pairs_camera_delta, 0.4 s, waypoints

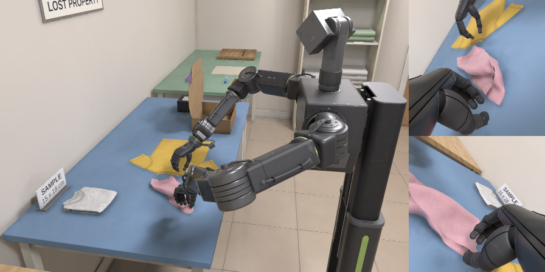R -98 140 1496, -17 93 33, -85 3 -52, 20, tips 12 23 105, 18 56 105, 4 56 105, -11 56 102, -23 58 92. L -54 243 1253, 0 89 46, 47 41 -79, 13, tips 13 -29 103, 18 -54 105, 3 -55 105, -11 -56 102, -23 -58 92. Base. Camera 821, -1 -91 -42

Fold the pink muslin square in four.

R: position x=-7 y=+13 z=+11 rotation rx=-1.9 ry=-5.2 rz=+0.6 grip=+1 thumb thumb_x=+0 thumb_y=+0 thumb_z=+0 index index_x=+0 index_y=+0 index_z=+0 little little_x=+0 little_y=+0 little_z=+0 | L: position x=+3 y=+5 z=+33 rotation rx=-2.1 ry=-2.9 rz=-2.0 grip=+7 thumb thumb_x=-1 thumb_y=+6 thumb_z=+1 index index_x=+0 index_y=-2 index_z=+0 middle middle_x=+0 middle_y=-1 middle_z=+0 ring ring_x=+0 ring_y=+0 ring_z=+0 little little_x=+0 little_y=+0 little_z=+0 | base forward=+0 left=+0 turn_left=+0.0
